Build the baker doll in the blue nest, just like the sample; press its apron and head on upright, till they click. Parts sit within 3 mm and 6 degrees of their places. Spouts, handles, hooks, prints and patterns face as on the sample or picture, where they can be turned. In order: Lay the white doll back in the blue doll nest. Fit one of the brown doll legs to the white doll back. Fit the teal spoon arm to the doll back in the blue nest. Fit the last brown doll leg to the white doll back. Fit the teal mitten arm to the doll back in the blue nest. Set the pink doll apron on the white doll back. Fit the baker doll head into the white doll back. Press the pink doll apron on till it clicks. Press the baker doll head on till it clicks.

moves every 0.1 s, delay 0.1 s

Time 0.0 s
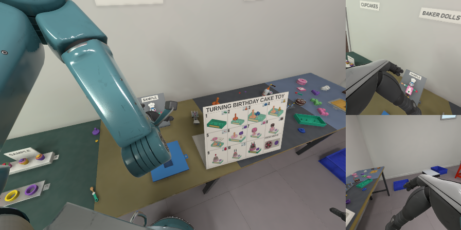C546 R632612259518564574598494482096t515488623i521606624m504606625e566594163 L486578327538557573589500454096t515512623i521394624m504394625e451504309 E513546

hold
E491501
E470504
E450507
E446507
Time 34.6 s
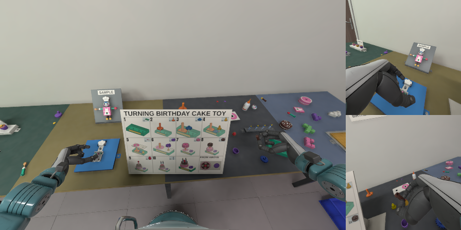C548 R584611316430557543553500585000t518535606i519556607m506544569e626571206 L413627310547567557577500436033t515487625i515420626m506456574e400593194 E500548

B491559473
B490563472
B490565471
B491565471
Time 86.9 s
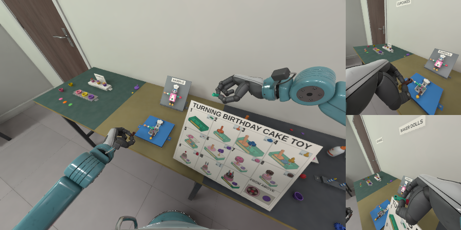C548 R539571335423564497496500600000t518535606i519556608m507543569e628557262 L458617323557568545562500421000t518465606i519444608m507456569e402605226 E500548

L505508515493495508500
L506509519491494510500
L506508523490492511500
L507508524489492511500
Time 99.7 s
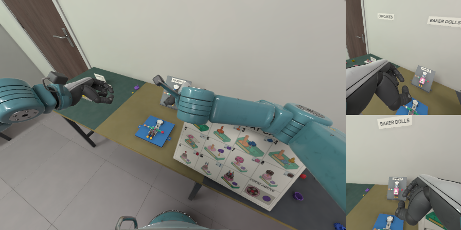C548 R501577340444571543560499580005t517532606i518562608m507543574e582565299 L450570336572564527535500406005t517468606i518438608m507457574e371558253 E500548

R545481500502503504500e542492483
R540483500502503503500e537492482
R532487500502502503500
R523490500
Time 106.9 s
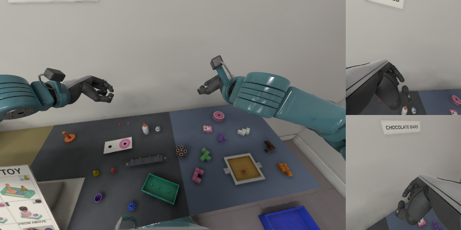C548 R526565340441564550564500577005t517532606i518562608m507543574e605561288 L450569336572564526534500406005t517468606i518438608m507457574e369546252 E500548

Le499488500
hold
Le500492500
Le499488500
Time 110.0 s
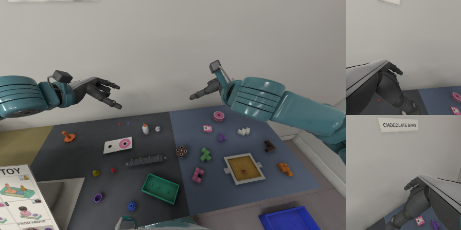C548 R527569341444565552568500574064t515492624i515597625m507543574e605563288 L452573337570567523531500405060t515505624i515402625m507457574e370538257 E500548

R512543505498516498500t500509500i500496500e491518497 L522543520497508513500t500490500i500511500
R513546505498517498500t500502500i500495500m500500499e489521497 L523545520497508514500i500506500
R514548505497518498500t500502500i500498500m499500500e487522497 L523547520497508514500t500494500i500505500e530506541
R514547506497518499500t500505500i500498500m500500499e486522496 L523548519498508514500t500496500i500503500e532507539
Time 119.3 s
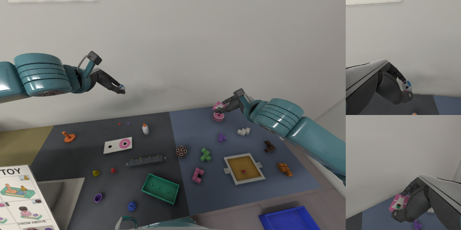C548 R549586340446573543562500578030t515514624i515574625m506543565e617579264 L451569346553577535556500417019t515477624i515430626m507456565e377534271 E500548

R500464490500482502500
R499467491500483502500
R499471492500485501500
R500477493500488501500
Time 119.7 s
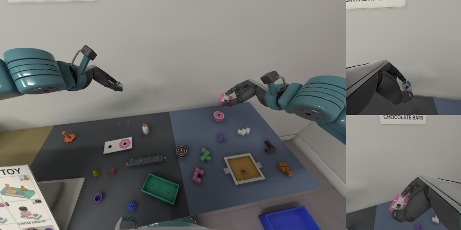C548 R549571335436571529541500591030t515514624i515574625m506543565e625567261 L450567345553577537557500418019t515477624i515430626m507456565e377533270 E500548

R500483495500492501500
R500491498500496501500
hold
R500500500
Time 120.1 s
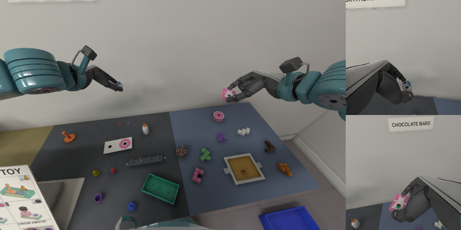C548 R549565333433571522531500595030t515514624i515574625m506543565e627562259 L450567345553577537557500418019t515477624i515430626m507456565e377533270 E500548

hold
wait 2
B497504501
B490514505
B480526510
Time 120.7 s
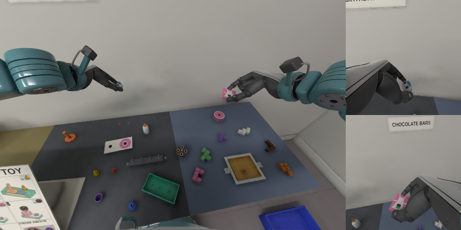C548 R548566333432570522531500595030t515514624i515574625m506543565e627562259 L450567345553577536557500418019t515477624i515430626m507456565e377533270 E500548

B474533513
B474533512
B480526509
Lt502493499 B490514505
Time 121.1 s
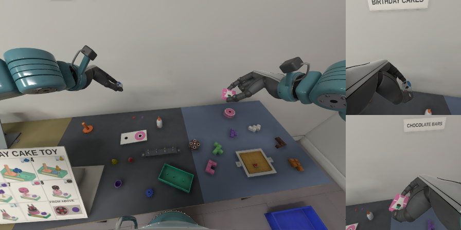C548 R549565333433571522531500595030t515514624i515574625m506543565e630562261 L451567346553576537557500418019t515477624i515430626m507456565e379533272 E500548

B495509504
B493517507
B487531512
B481542515
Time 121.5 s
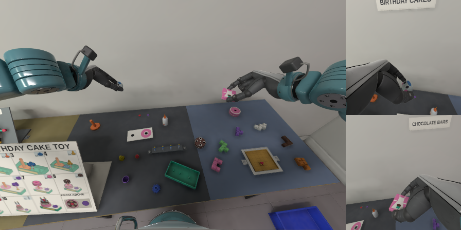C548 R548566333432570522531501595030t515514624i515574625m506543565e628562259 L450567345552577536557500418019t516477624i515430626m507456565e377533270 E500548

B479547517
Lt499493499 B481544516
L502500500 B485534512
B491520507
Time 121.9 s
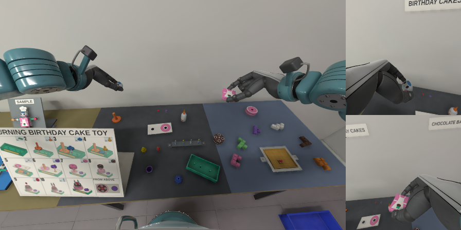C548 R549565333433571522531500595030t515514624i515574625m506543565e630562260 L451567346553576537557500418019t516477625i515430626m507456565e379533271 E500548

B497509503
B498511504
B495524508
B491539513
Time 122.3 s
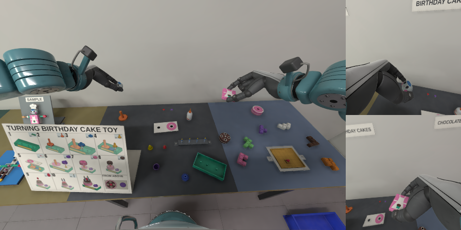C548 R548566333432570522531501595030t515514624i515574625m506543565e627562259 L450567345552577536557500418019t515477625i515430626m507456565e376533270 E500548

B488551517
B487557519
B487557519
B488552518
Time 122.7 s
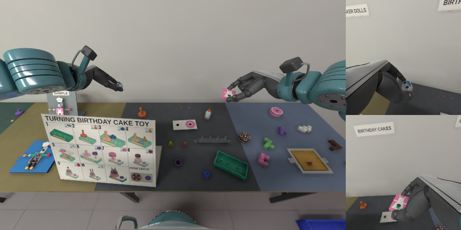C548 R549565333433570522531500595030t515514624i515574625m506543565e631562259 L450567345553577537557500418019t515477625i515430626m507456565e380533271 E500548

B490544515
B493532511
B496518506
B499508503
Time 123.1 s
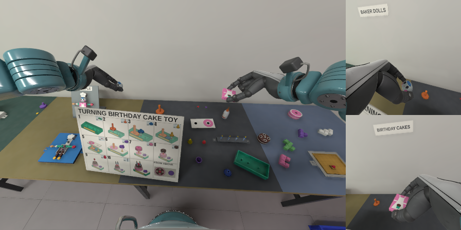C548 R549565333433571522531500595030t515514624i515574625m506543565e629562259 L451567345553576537557500418019t515477625i515430626m507456565e379533270 E500548

B499511504
B498525508
B497541513
B495552517
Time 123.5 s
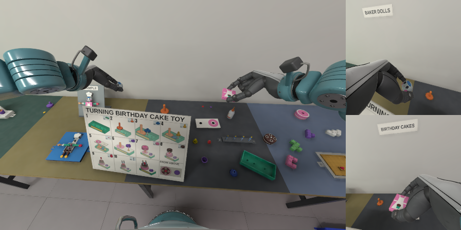C548 R548566333432570522531500595030t515514624i515574625m506543565e629562259 L450567345552577537557500418019t515477625i515430626m507456565e378533270 E500548

B494557518
B495557518
B495553517
B496545515
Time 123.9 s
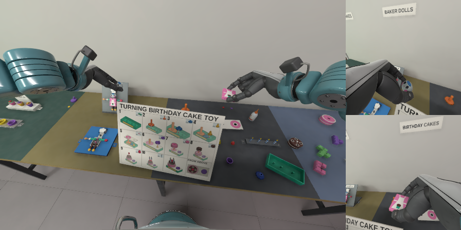C548 R549565333433571522531500595030t515514624i515574625m506543565e631562259 L450567345553577537557500418019t515477625i515430626m507456565e380533271 E500548

B497532511
B499517505
B500508503
B502514506
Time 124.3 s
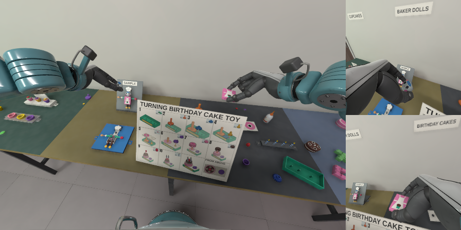C548 R549565333433571522531500595030t515514624i515574625m506543565e628562259 L451567345553576537557500418019t515477625i515430626m507456565e377533270 E500548

B503530511
B505544516
B505550519
B505548518
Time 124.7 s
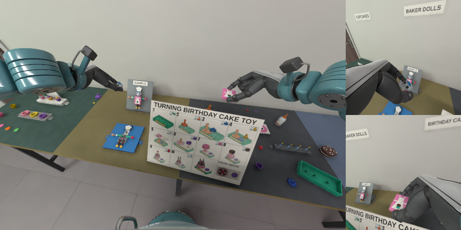C548 R549565333433571522531500595030t515514624i515574625m506543565e631562258 L450567345553577537557500418019t515477625i515430626m507456565e380533270 E500548

B504539514
B503524509
B502510504
B505512505
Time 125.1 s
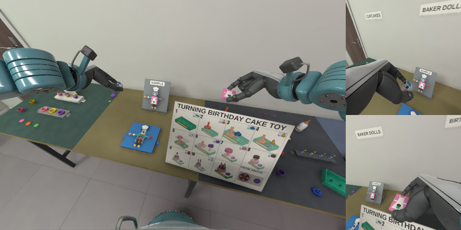C548 R549565333433571522531500595030t515514624i515574625m506543565e629562259 L451567345553576536557499418019t515477625i515430626m507456565e378533270 E500548

B510524509
B514535513
B514536513
B511527510
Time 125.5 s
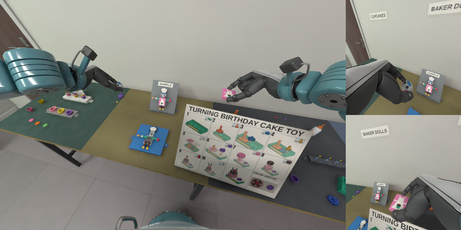C548 R549565333433571522531500595030t515514624i515574625m506543565e631562257 L451567345553577537557500418019t515477625i515430626m507456565e380533269 E500548

B505512504
hold
hold
hold
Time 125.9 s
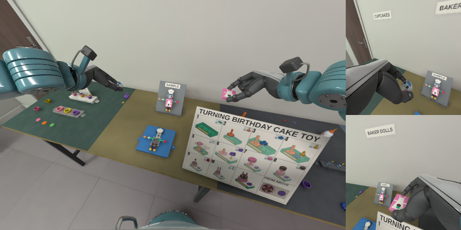C548 R548565333433571522531500595030t515514624i515574625m506543565e627562259 L450567345553577536557500418019t515477625i515430626m507456565e376533270 E500548

hold
hold
hold
R489502501 L497511500500499500500
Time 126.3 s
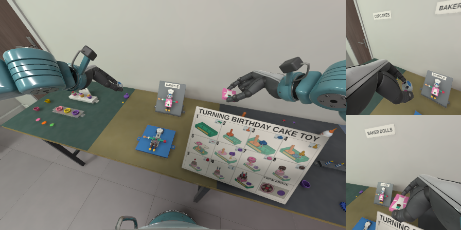C548 R549565333433571522531500595030t515514624i515574625m506543565e627562259 L450567345553577537557500418019t515477625i515430626m507456565e377533270 E500548

R476504503 L493522500500497500500
R463506505500499499500 L490531500500496500500
R455507505 L489534499500495500500
R450507505500500499500 L489535499500495500500
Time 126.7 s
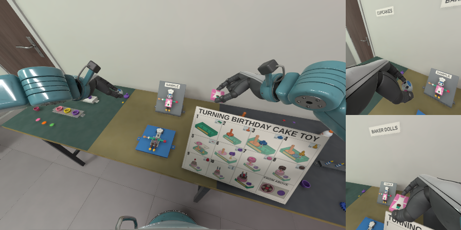C548 R537567334433571521530500595030t515514624i515574625m506543565e621568267 L447577345551577539561500420019t515477625i515430626m507456565e376537269 E500548

R447508506500500499500 L489535500500495500500
R445508506500499499500 L489535500500495500500e501511500
R445509506499499499500 L489535499500495500500
R447512506e454506525 L489535499500495500500
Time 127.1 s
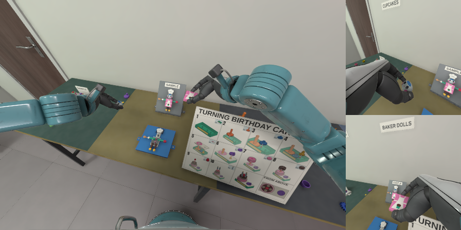C548 R515571337434572520530500596030t515514624i515574625m506543565e602575284 L443591345548577543566500425019t515477625i515430626m507456565e375543268 E500548

R448517505500500499500e456507519 L489535500500495500500
R451523504500499499500e459510512 L490535500500495500500
R455529503500499499500e463513505 L489535499500495500500
R461537502500499499500e471515498 L489534499500495500500
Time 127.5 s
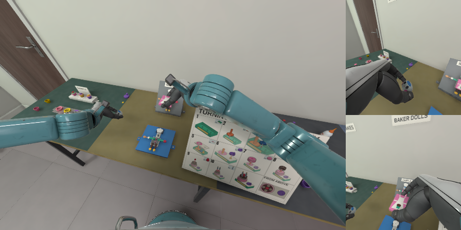C548 R493579339435574519529500596030t515514624i515574625m506543565e583578292 L438606345545577546572500430019t515477625i515430626m507456565e376549268 E500548

R468543500e477517493 L489534499500495500500
R477548499500499499500e485520489 L491530500500496500500
R484552498e492521486 L493523500500497500500
R491554497500500499500e497520484 L496512500
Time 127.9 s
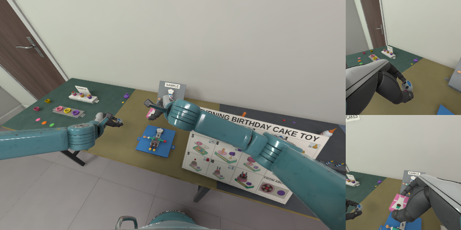C548 R481598339436575518528500596030t515514624i515574625m506543565e573585290 L434620345542577549576500435019t515477625i515430626m507456565e377554269 E500548

R497555496500500499500e501519483
R499554495e502519482 L500500500
R500554496499499499500e500517483
R500551496e498515484 L500500500
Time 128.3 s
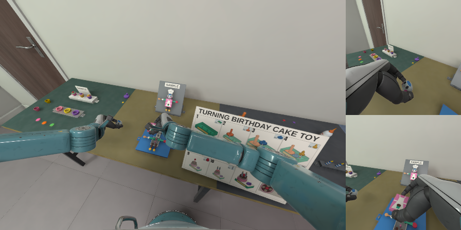C548 R479621337437576518527500596030t515514624i515574625m506543565e572593283 L433622345542577549576500436019t515477625i515430626m507456565e378556269 E500548

R499546496e497513486
R499536496
R500525498500500499500
R500513499
